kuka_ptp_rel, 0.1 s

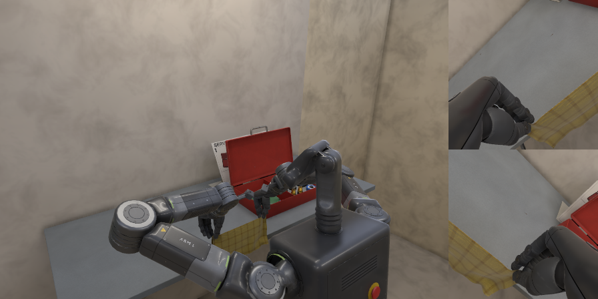R joints 98 40 -69 131 69 -100 77, 410 -100 137, -3 0 -100, 99 13 -3, 0, tips 16 40 125, 24 51 126, 4 48 126, -13 47 122, -27 49 109. L joints 131 44 -105 132 78 -75 85, 408 115 136, -3 0 -100, -99 10 3, 0, tips 11 -40 124, 22 -49 125, 4 -53 126, -12 -47 122, -27 -49 110. Torso joints 207. Base. Camera -371 593 782, 78 -52 -34, -56 -83 -1

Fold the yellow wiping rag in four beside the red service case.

R: PTP_REL {A1 -1.92, A2 0.24, A3 -1.17, A4 0.28, A5 -1.36, A6 0.78, A7 0.20}
L: PTP_REL {A1 -2.05, A2 -0.09, A3 -0.97, A4 0.39, A5 -1.69, A6 0.61, A7 0.84}
